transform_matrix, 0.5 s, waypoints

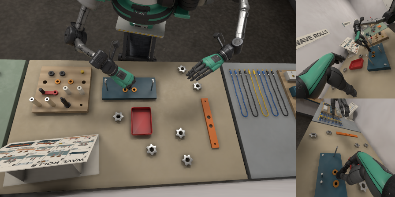R 391 -6 146, -24 8 -97, 36 93 -1, 6, tips 15 32 124, 15 61 125, 7 45 62, -10 42 56, -22 42 51. L 330 312 214, 32 -39 -87, -55 67 -50, 96, tips 15 12 123, 21 -106 124, 4 -106 125, -13 -107 122, -28 -104 102. Base. Camera 817 74 924, -41 3 -91, -13 99 9
right matrix: -0.904 0.356 -0.237 0.391 0.346 0.935 0.085 -0.006 0.251 -0.005 -0.968 0.146; gripper: 0.006; thumb: 0.015 0.032 0.124; index: 0.015 0.061 0.125; middle: 0.007 0.045 0.062; ring: -0.010 0.042 0.056; little: -0.022 0.042 0.051
left matrix: -0.772 -0.550 0.318 0.330 -0.636 0.669 -0.386 0.312 -0.001 -0.500 -0.866 0.214; gripper: 0.096; thumb: 0.015 0.012 0.123; index: 0.021 -0.106 0.124; middle: 0.004 -0.106 0.125; ring: -0.013 -0.107 0.122; little: -0.028 -0.104 0.102
base: 0.000 0.000 0.000

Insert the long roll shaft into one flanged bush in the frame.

right matrix: -0.904 0.356 -0.236 0.380 0.345 0.935 0.088 0.016 0.252 -0.002 -0.968 0.131; gripper: 0.000; thumb: 0.017 0.050 0.118; index: 0.018 0.042 0.119; ring: -0.011 0.043 0.055; little: -0.021 0.041 0.051
left matrix: -0.772 -0.550 0.319 0.329 -0.636 0.668 -0.386 0.312 -0.001 -0.501 -0.866 0.214
